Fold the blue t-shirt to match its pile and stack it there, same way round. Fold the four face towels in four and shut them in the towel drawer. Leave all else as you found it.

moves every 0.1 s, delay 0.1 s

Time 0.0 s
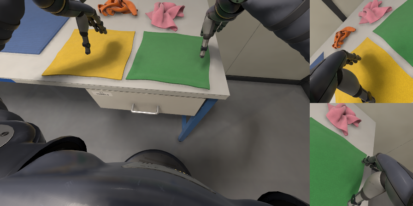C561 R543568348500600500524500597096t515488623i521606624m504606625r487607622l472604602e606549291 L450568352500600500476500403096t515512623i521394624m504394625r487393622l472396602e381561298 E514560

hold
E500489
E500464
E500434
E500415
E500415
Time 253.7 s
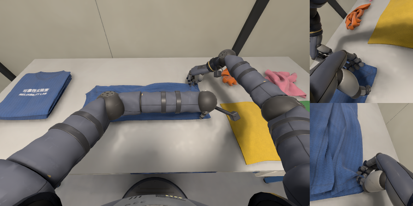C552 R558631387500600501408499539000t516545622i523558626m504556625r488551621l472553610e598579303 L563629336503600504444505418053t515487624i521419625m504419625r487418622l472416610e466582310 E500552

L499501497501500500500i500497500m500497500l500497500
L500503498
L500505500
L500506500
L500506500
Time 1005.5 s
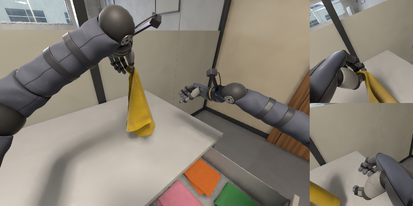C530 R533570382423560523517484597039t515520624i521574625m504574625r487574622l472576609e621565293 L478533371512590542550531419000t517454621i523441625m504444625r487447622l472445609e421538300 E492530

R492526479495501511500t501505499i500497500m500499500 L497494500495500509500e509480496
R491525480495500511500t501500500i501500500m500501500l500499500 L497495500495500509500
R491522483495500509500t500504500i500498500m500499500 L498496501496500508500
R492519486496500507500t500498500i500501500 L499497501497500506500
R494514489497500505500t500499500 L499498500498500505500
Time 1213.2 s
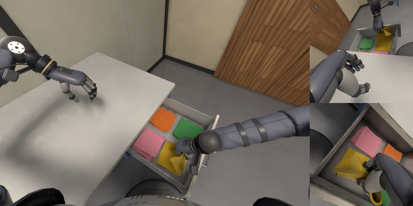C552 R538657290527595482421533551000t516542623i522556626m504557625r487550622l473551609e616566291 L431596330503599487401501483040t515481624i521426625m504425625r487425622l472423609e370567268 E502552

R507510496t503527487e502510494
R506508497499500498500e501504498
R504506497499500498500e499503500
R502504498m501490496r500499499
R501502499499500499500i497480491
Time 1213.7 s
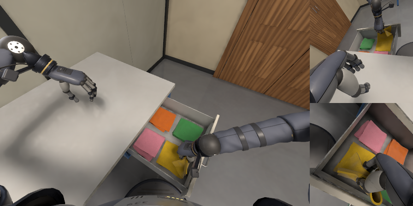C552 R542662288531593480422537551000t516542623i522556626m504557625r487550622l473551609e617570289 L431595330503599487401501483040t515481624i521426625m504425625r487425622l472423609e370567268 E502552

hold
R500500500500500500500t503528486i495480492r500499500
Ri491485493l500499500
Ri494483492
Rt507527486i498481491m501489495
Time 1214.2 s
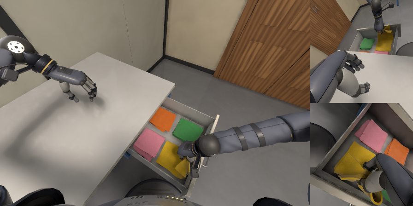C552 R542662288531593479422538550000t513543623i524554626m504557626r487549622l472551609e617570289 L431595330503599487401501483040t515481624i521426625m504425625r487425622l472423609e370567268 E502552

Ri495481492
hold
hold
Rr500499500
hold
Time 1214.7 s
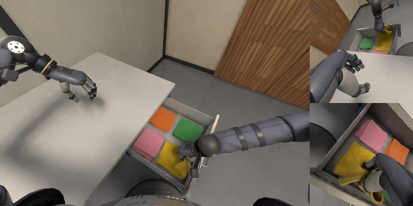C552 R542662288531593479422538551000t512543623i526552626m504557626r487549622l472550609e617570289 L431595330503599487401501483040t515481624i521426625m504425625r487425622l472423609e370567268 E502552

hold
hold
hold
R498500501499500500500
R496500502498500500500
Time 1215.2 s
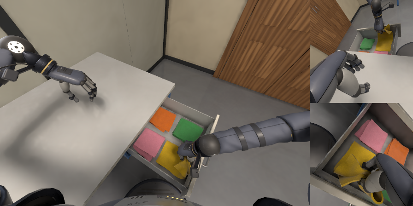C552 R542662288531593479422538550000t512543622i526552626m504557626r487548622l472550609e617570289 L431595330503599487401501483040t515481624i521426625m504425625r487425622l472423609e370567268 E502552

R493500503497501500500
R491500504496502499500
R488501505495502499500
R487502505494502500500
R486502505494502501500
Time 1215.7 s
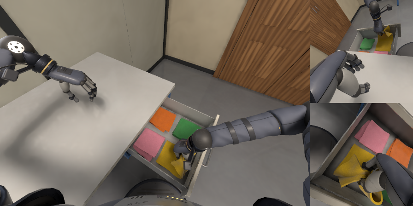C552 R537663290532590471424542549000t512543622i526552626m504557626r487548622l472550609e612570294 L431595330503599487401501483040t515481624i521426625m504425625r487425622l472423609e370567268 E502552

R486502505494502501500
R486503505494503500500
R487504505495503500500
R487504504495503501500
R487505504495503502500
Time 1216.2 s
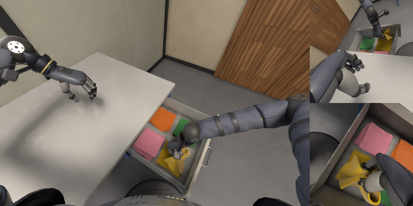C552 R529664292529587460426547548000t512543622i526552626m504557626r487548622l472550609e605572299 L431595330503599487401501483040t515481624i521426625m504425625r487425622l472423609e370567268 E502552

R487506504495503502500
R488506505495503502500
R489508505495502502500
R490509504495502502500e488505505
R491508503496503502500
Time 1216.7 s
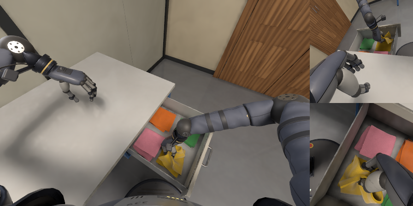C552 R522668294524583450427549547000t512543622i526552626m504557626r487548622l472550609e599575302 L431595330503599487401501483040t515481624i521426625m504425625r487425622l472423609e370567268 E502552

R493507503497502501500
R496506502498502501500
R497504501499501501500
R499502500
hold
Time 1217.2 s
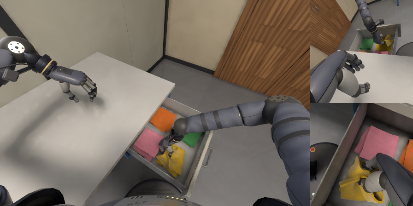C552 R519671295521581446427550547000t512543622i526552626m504557626r487548622l472550609e596578303 L431596330503599487401501483040t515481624i521426625m504425625r487425622l472423609e370567268 E502552

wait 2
R501501501500500499500
R501502502500499497500
R501503503500498496500
R502504503501498495500
R502506503501497493500
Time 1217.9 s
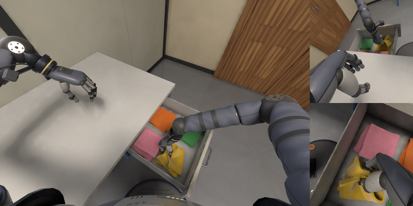C552 R520672296526581447429553546000t512543622i526552626m504557626r487548622l472550609e594578304 L431596330503599487401501483040t515481624i521426625m504425625r487425622l472423609e370567268 E502552

R502507504501496491500
R502507504501496491500
R502507504501496491500
R502507504500495491500
R502507504500495491500
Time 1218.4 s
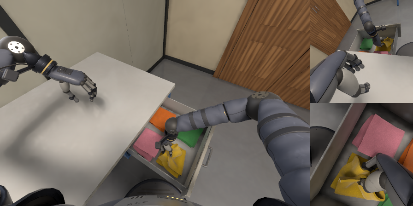C552 R522676298542576450435563542000t512543622i526552626m504557626r487548622l472550609e585579308 L431596330503599487401501483040t515481624i521426625m504425625r487425622l472423609e370567268 E502552

R501507504500496492500
R500507503500496492500
R500508503500495491500
R501508504500495491500e485513498
R501507503500496493500e490515496
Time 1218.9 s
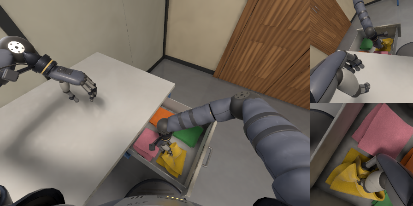C552 R523680301558567454443574537000t512543622i526552626m504557626r487548622l472550609e574581310 L431596330503599487401501483040t515481624i521426625m504425625r487425622l472423609e370567268 E502552

R501506502500497494500e491512497
R500504502500497496500e492508498
R499502501500498497500e495508497
R499501500
hold
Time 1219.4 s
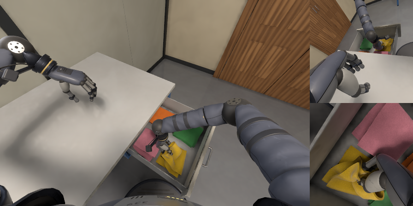C552 R523682302566562457448579534000t512543622i526551625m504557626r487548622l472550609e570587308 L431596330503599487401501483040t515481624i521426625m504425625r487425622l472423609e370567268 E502552

hold
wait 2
R500498499499500500500
R500495498499501501500
R500492497499502502500
R499490495499503503500
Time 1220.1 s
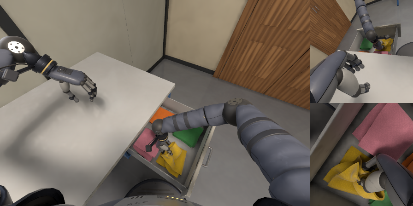C552 R523681301565562456448578534000t512543622i526552625m504557626r487548622l472550609e571587308 L431596330503599487401501483040t515481624i521426625m504425625r487425622l472423609e370567268 E502552

R497491493499503503500
R496494492499503502500
R495497492499502501500
R494499491498502501500
R494500490
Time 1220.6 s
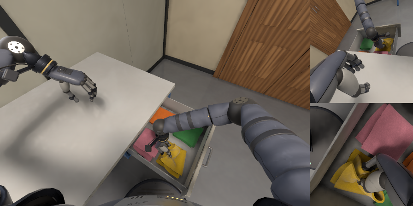C552 R521677297560564452446577535000t512543622i526552625m504557626r487548622l472550609e574586308 L431596330503599487401501483040t515481624i521426625m504425625r487425622l472423609e370567268 E502552

R494500490499501501500
R494502491
R495504493500500499500
R497508496500499498500
R498510499500498498500
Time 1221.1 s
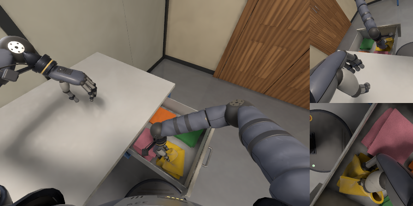C552 R518679293560563451447577535000t512543622i526552625m504557626r487548622l472550609e572588307 L431596330503599487401501483040t515481624i521426625m504425625r487425622l472423609e370567268 E502552

R499511501500497497500
R500510503501497497500
R502507506501497498500e496508496
R504504508501498498500e501508495
R506503509501498498500
